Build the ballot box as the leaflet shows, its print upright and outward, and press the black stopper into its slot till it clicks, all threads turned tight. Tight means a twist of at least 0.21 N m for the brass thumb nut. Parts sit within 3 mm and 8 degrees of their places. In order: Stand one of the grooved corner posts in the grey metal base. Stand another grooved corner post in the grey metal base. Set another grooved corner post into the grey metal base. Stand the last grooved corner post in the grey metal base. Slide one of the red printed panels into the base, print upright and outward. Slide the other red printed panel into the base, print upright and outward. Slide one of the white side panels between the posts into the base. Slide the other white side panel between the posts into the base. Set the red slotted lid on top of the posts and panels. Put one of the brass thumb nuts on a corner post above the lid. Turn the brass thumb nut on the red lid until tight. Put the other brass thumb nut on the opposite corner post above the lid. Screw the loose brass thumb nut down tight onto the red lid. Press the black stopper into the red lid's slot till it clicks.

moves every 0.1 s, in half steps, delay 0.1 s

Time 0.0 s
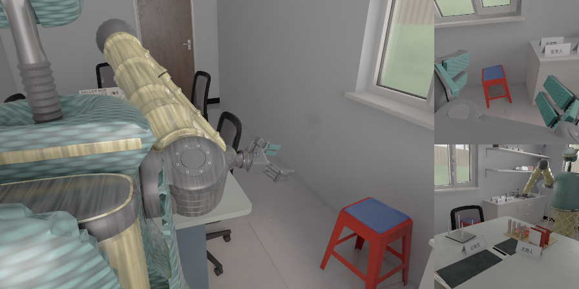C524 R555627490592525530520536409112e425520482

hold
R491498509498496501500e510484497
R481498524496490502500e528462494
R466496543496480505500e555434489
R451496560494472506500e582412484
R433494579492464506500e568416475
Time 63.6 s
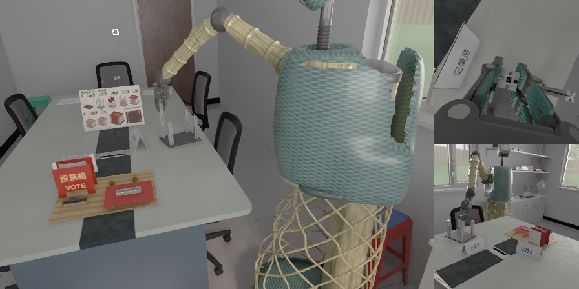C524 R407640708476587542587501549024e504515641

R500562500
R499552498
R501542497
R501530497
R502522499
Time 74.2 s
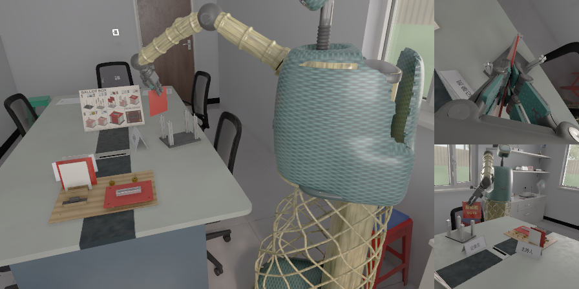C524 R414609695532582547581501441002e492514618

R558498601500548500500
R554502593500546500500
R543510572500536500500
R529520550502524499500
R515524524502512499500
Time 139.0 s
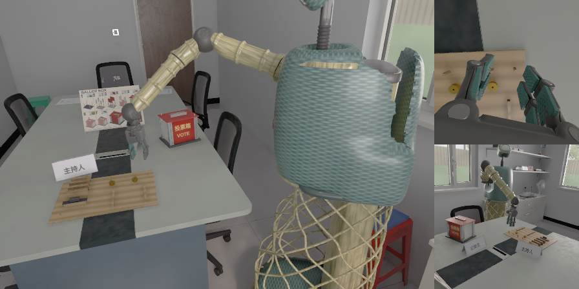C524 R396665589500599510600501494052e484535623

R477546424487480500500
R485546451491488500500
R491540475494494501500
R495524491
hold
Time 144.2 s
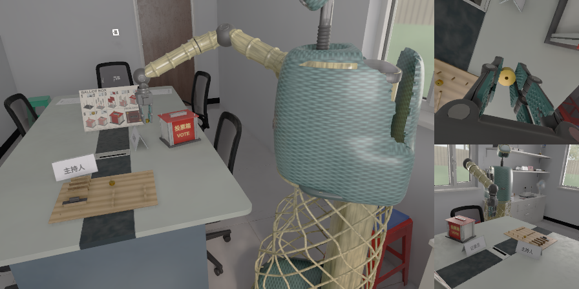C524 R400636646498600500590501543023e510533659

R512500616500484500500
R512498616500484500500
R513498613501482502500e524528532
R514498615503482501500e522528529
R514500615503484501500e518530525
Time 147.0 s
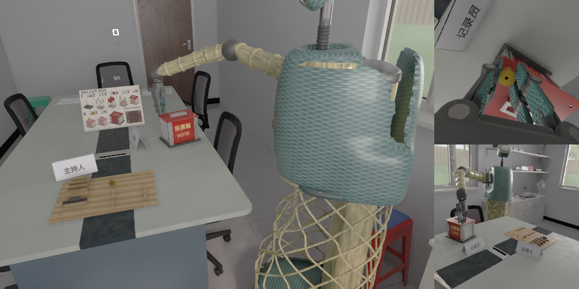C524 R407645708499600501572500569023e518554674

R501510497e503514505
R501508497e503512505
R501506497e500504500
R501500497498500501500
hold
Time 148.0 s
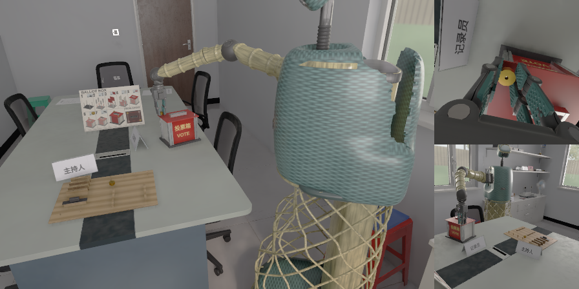C524 R407647708499600501594501535023e517554673

R501500497498608501500
R501500497498608501500e496488493
R501500497498608501500
R501500497498608501500
R501500497498608501500
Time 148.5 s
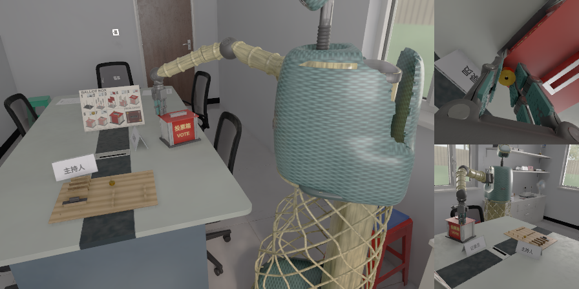C524 R407647708499600501580501439023e515551671

R501500497498606501500e493486490
R501500497500606500500
R501502497500608500500
R501502497498608501500e492488489
R501502497498608501500
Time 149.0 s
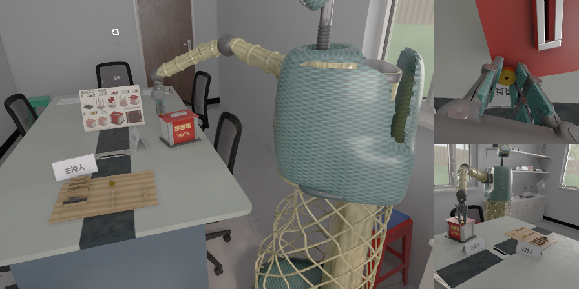C524 R407647708499600501492501400023e512546667

R501502497498608501500
R501502497498608501500e487486484
R500502496498610501500
R501502497498612501500
R501502497498612501500e486490482
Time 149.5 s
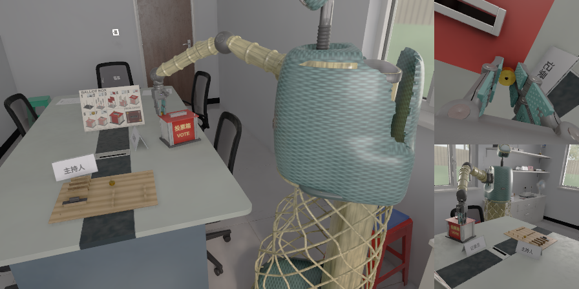C524 R407647708499600501407499463023e508541661

R501502497498612501500
R501502497498614501500
R501502497498614501500
R501502497498612501500
R503502496498612501500e486490478
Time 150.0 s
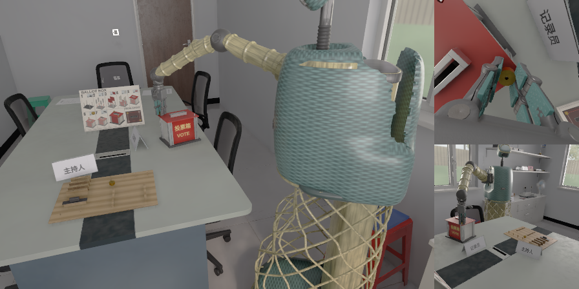C524 R407647708499600501416498554023e504539656

R503502496498614501500
R503502496498602501500
R503502496500562500500
hold
hold
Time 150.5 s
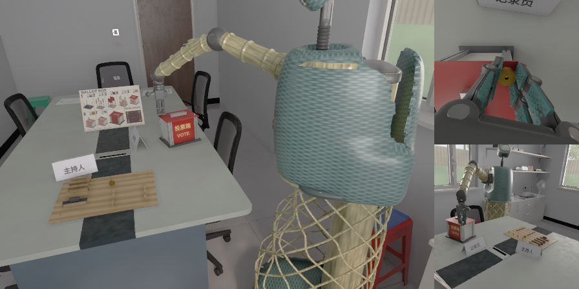C524 R407647708498600501480499598023e500537650

R503502496500498500516
hold
R501502497
R500498500500500500500
hold
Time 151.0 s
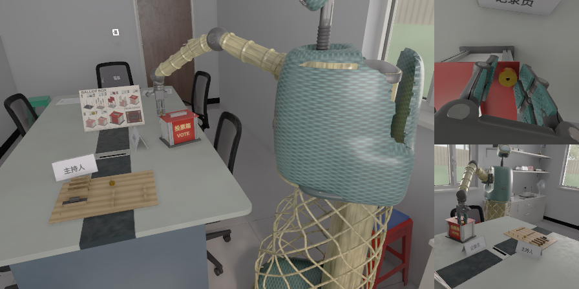C524 R407648708498600501479499598039e499537650

R500498500500470500500
R501498497500426500500e515506524
R501500497502398499500
R500500500502388499500
R499498498500386500500e521514532
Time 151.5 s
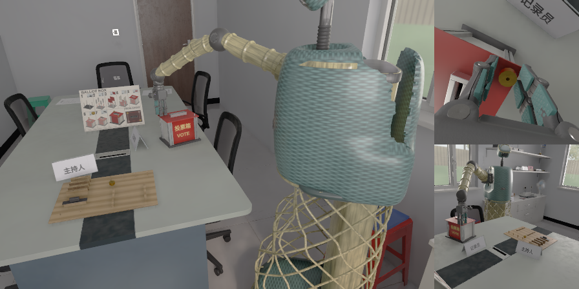C524 R407648708499600501423498564039e503538654

R499496498500388500500
R502498499502388499500
R499498498502388499500
R499498498500388500500e521516527
R499498498500388500500
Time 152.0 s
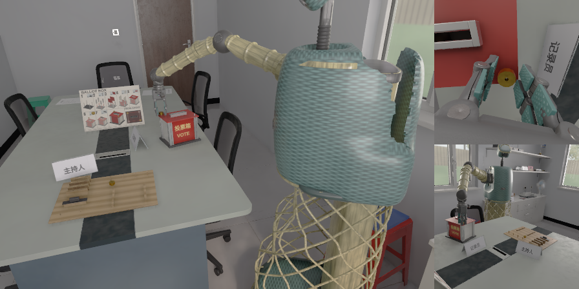C524 R407647708499600501403499476039e507541660

R503500501500388500500
R501500497501390502500
R499498498503392501500e519516524
R499496498502392499500
R500498500502392499500
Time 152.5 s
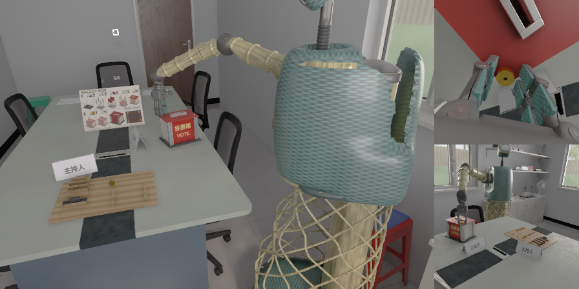C524 R407647708499600501480501402039e512546667

R501500497500392500500
R501498497500394500500
R502498499502394499500
R500498500502392499500e512520514
R499498498500392500500
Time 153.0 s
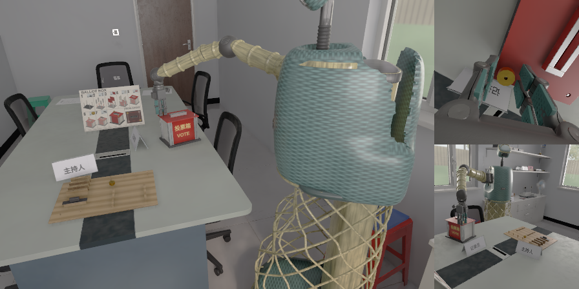C524 R407647708499600501564501423039e514549669

R500500500500394500500
R501498497503394501500
R500498496503392501500
R499496498500392500500e507516510
R500498500500394500500
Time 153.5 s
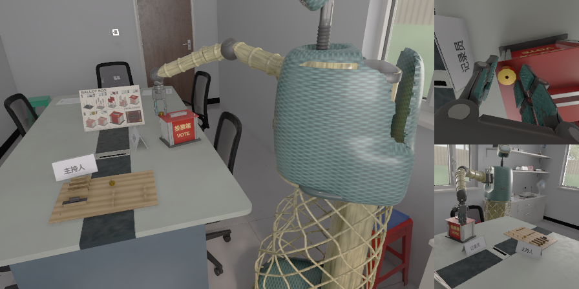C524 R407647708498600501597501523039e517553673

R501502502502394499500e510518510
R501500497502424499500
R501498497500468500461
hold
hold
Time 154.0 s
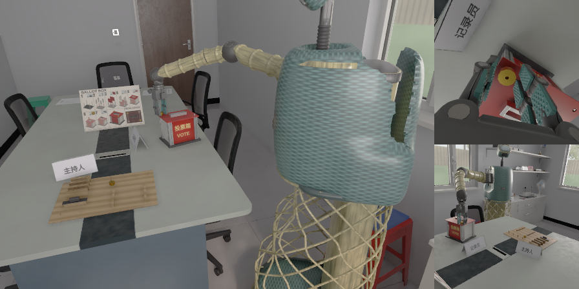C524 R407647708499600500572501570031e518556674

hold
hold
R499498498500532500500
R499500498500574500500
R499500498500600500500
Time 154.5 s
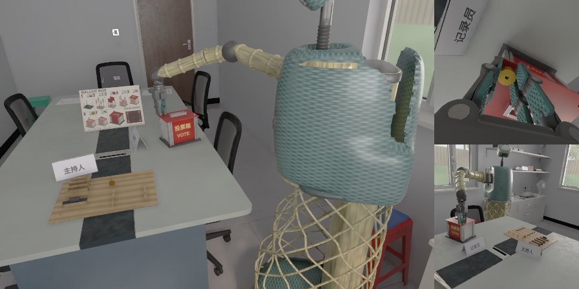C524 R407647708499600501583501556025e518555674

R499500498498608501500e497492495
R501500497498608501500
R502500499498606501500
R501500497498608501500
R501500497498608501500
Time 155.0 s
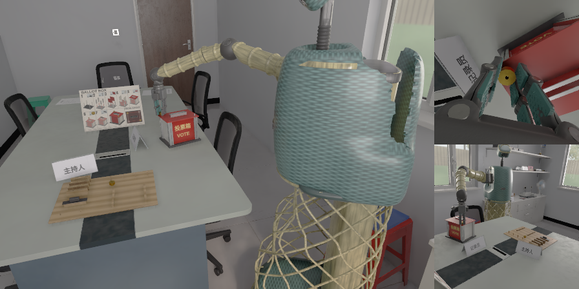C524 R407647708499600501593501462025e516552672

R501500497498608501500e495486491
R501500497498608501500
R501500497500606500500
R503500496500606500500e492486489
R503500496498608501500
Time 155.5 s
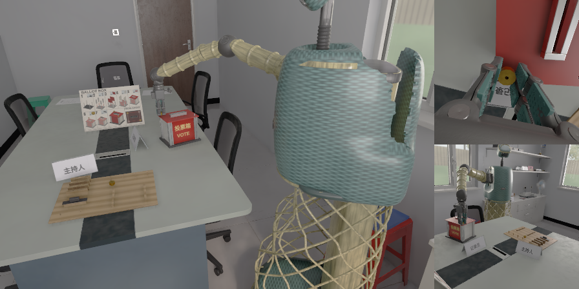C524 R407647708498600501509501400025e513547668

R503500496498608501500
R503500496498606501500
R503500496497608499500e487488484
R503502496497610499500
R502502495498612501500
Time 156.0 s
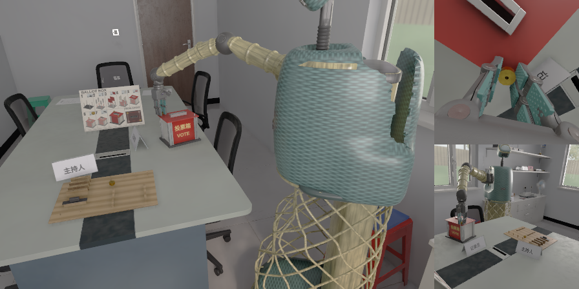C524 R407647708498600501427500432025e510544664

R502502495498614501500e486488482
R502502495496612502500
R503502496496612502500
R503502496498612501500
R502502495498612501500e483488477
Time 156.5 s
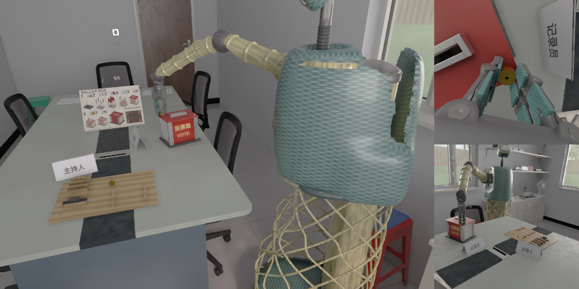C524 R407647708499600501408498539025e505539657

R500502496498612501500
R500502496498612501500
R500502496498610501500e481492474
R500502496500576500500
R501502497500532500500
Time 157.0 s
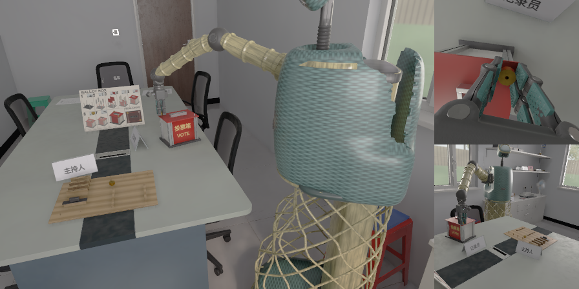C524 R407647708498600501473499596025e501537651

hold
hold
R500502496500498500514
hold
hold
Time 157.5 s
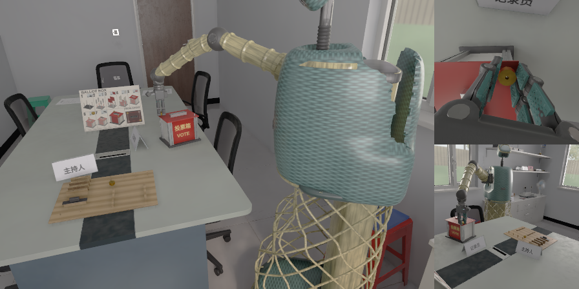C524 R407647708498600501480499598035e500537650

hold
R500498500500482500500
R500498500500440500500
R502498499502404499500
R502498499502390499500e523508531
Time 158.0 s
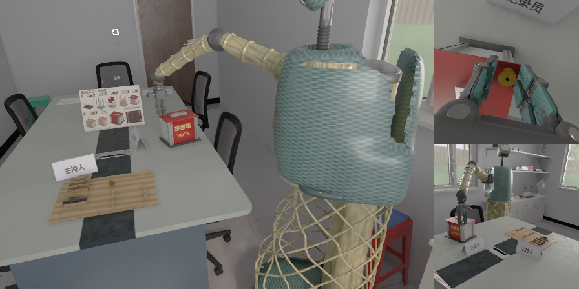C524 R407648708498600501443498582039e502538653

R500498500500388500500
R500498500500388500500
R499500498502386499500
R500498496502386499500e519514526
R501498497500388500500
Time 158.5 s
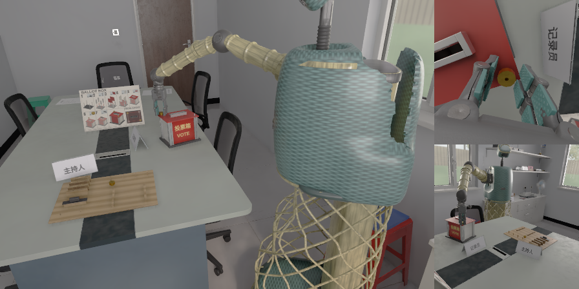C524 R407648708499600501400499502039e506540658

R500498500500388500500
R500500500502388499500
R499500498502390499500
R501498497501392502500e518516525
R502496499501392502500
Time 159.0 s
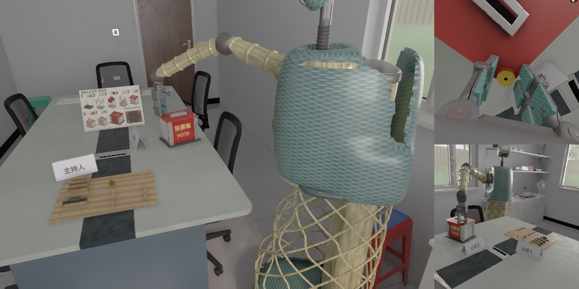C524 R407648708498600501456500410039e511545666

R502498499502392499500
R499500498502394499500
R498500496502394499500e511520517
R500498500500394500500
R503498501500392500500
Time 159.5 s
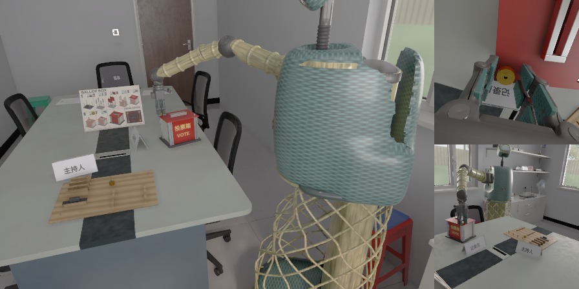C524 R407648708499600501542501409039e514548669

R499500498502392499500
R498498496502392499500e510516510
R501498497500394500500
R503498501501394502500
R500500500503392501500
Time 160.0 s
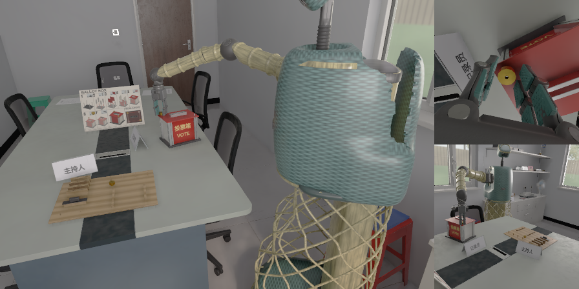C524 R407647708499600500599501486039e516552672

R499498498502392499500e507518510
R501498497502392499500
R502498499500414500500
R501498497500454500500
R499500498500486500461
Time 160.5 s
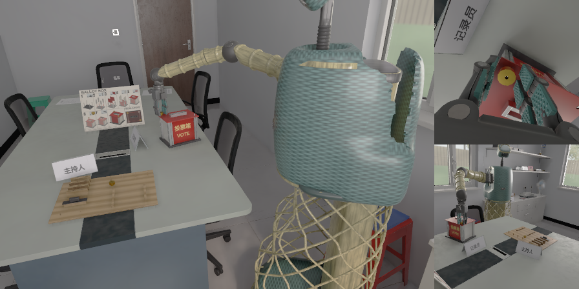C524 R407647708498600500573501568039e518556674

hold
hold
R501498497
R501498497500522500500
R501498497500562500500
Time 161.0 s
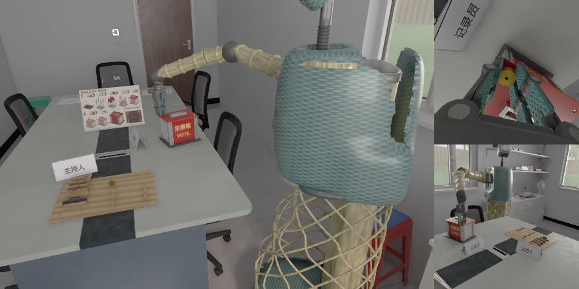C524 R407648708498600500573501568023e518556674

R501498497500594500500e494490494
R501498497498606501500
R501498497498608501500
R501498497498608501500e494490494
R501498497498608501500
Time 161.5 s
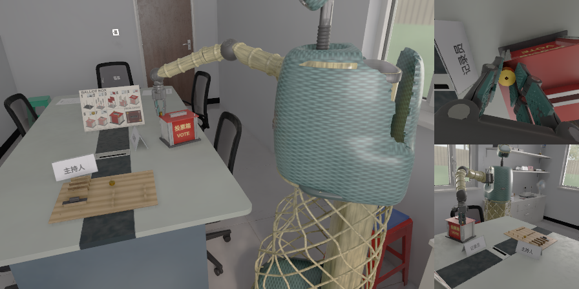C524 R407648708499600501599501487023e516553672

R501498497498608501500
R501500497498608501500
R501500497498608501500
R501500497498606501500e493486490
R501500497500606500500
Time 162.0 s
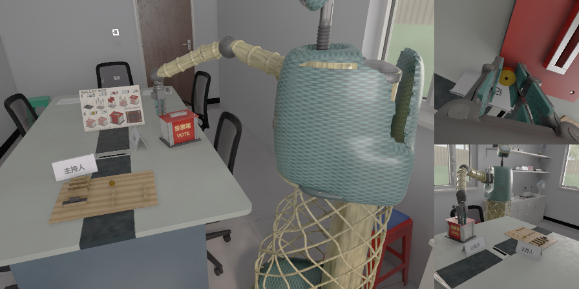C524 R407648708498600500543501410022e514549669

R501500497500608500500e493486488
R501500497498608501500
R501500497498608501500
R501500497498608501500
R501500497498610501500e487486484
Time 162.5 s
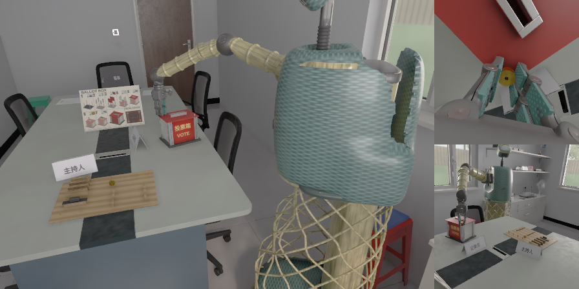C524 R407648708498600501439500421022e510544664

R501500497498612501500
R501500497498612501500
R501500497498612501500e485488481
R501500497498612501500
R503500496498612501500
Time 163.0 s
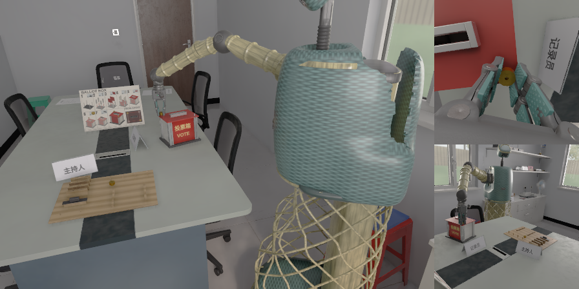C524 R407648708499600501400499502022e507541660

R503500496498612501500
R503502496498614501500e487490480
R503502496498614501500
R503502496498612501500
R503502496498586501500
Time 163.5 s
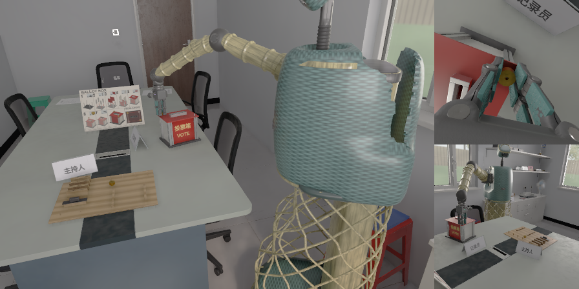C524 R407648708498600501461499592022e501538652

R503502496500544500500
hold
hold
hold
R503502496500498500516
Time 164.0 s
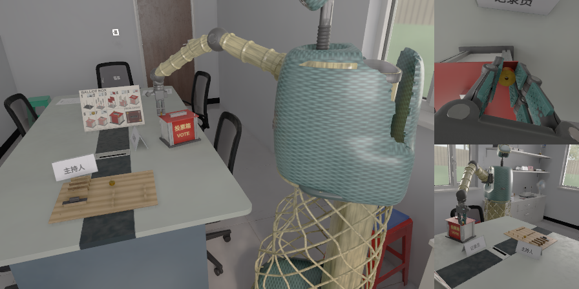C524 R407648708498600501480499598022e500537650

hold
R501500497
hold
R499498498500474500500
R500498500500430500500
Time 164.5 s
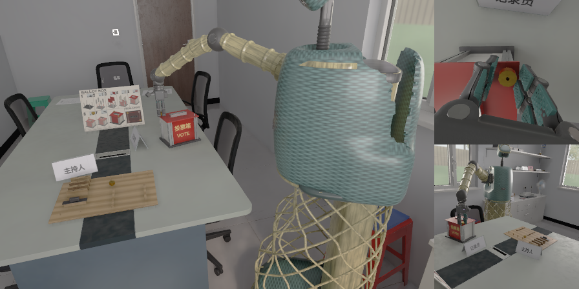C524 R407648708498600501478499597039e500537650

R500498500502400499500e520510530
R502498499502390499500
R502498499500388500500
R499498498500388500500
R499498498502386499500
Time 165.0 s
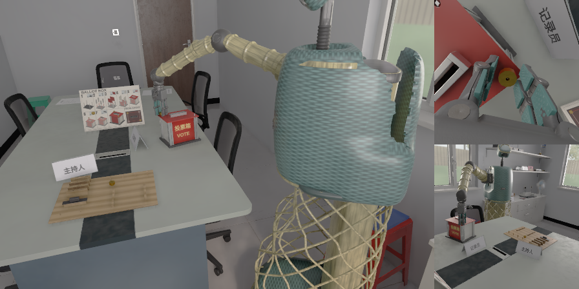C524 R407648708499600500408499539039e505539657

R499498498502388499500e522514524
R501500497500388500500
R502500499500388500500
R500500500500388500500
R499498498500390500500
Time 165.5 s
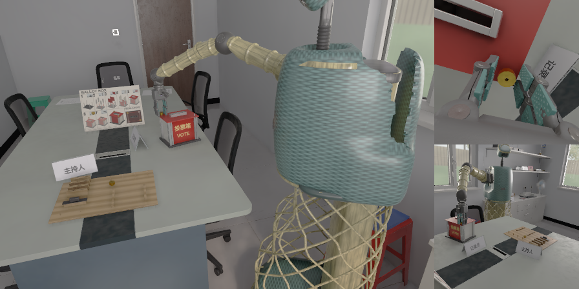C524 R407648708499600501420499440039e509543663

R499498498503392501500e517516523
R501498497503392501500
R502500499500392500500
R499498498500394500500
R499498498502394499500
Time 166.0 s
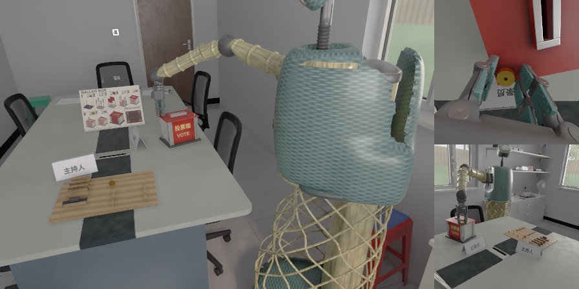C524 R407648708498600500508500400039e513547668

R502498499502392499500e512516514
R502498499502392499500
R500500500500394500500
R499500498500394500500e510516510
R499498498501392502500
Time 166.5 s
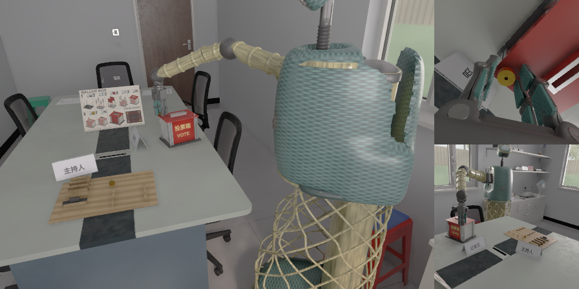C524 R407648708499600500588501452039e515551671

R501498497503392501500
R501498497502392499500e507516510
R499498498502392499500
R500500500500394500500
R502498499500422500500
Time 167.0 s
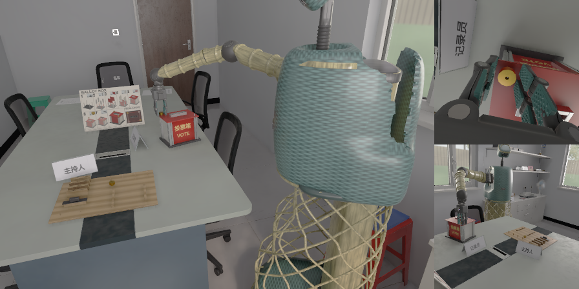C524 R407648708498600501587501549039e518555674

R501498497500464500461
hold
hold
hold
hold
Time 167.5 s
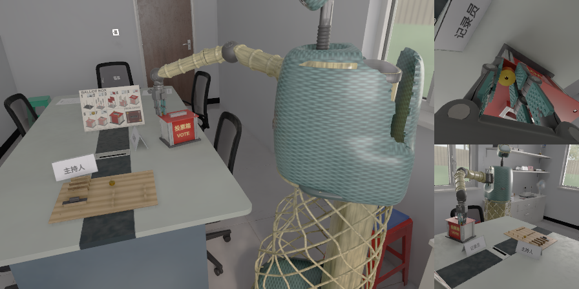C524 R407648708498600500572501569023e518556674

R501500497500528500500
R501500497500570500500e496496497
R501500497500598500500
R501500497498606501500
R501500497498608501500e496486493
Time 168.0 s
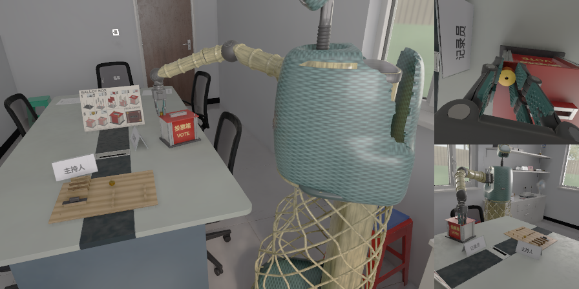C524 R407648708499600501599501514022e517554673

R501500497498608501500
R501500497498608501500e494490494
R501500497498608501500
R501500497498608501500
R501500497498608501500
